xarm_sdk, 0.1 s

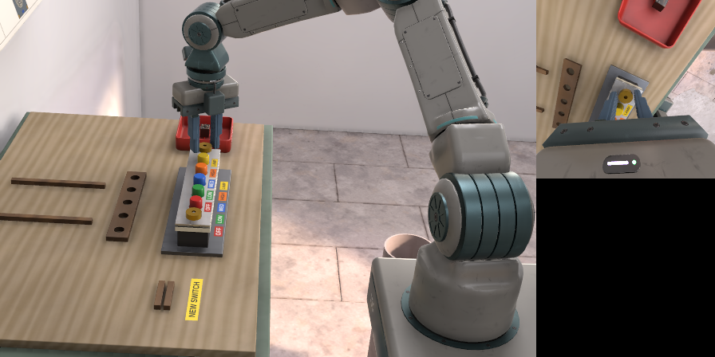R 447 -427 961, 0 0 -100, -88 -48 0, 30. Base. Camera 378 915 1661, -3 -87 -50, -100 1 5
arm.set_servo_cartesian([447.1, -426.8, 961.0, -179.9, 0.0, -61.1])
arm.set_gripper_position(232)
base.move(0.0, 0.0, 0.0)

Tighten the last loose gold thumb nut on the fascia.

arm.set_servo_cartesian([447.2, -427.0, 959.9, -179.9, 0.0, -34.1])
arm.set_gripper_position(0)
